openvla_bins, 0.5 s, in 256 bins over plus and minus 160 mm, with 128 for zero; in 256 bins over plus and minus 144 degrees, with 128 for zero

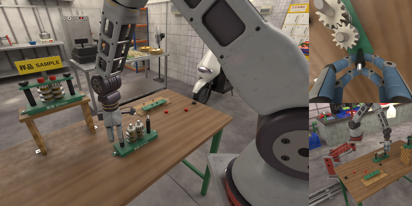R -161 148 644, 1 87 49, 23 47 -85, 14, tips 19 -15 146, 18 15 146, -18 6 143, -18 -6 143. Base. Camera 516, -2 -87 -49

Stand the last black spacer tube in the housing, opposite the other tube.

128 129 129 128 128 128 32 128 119 131 128 140 133 128 132 130 128 124 130 128 128 128
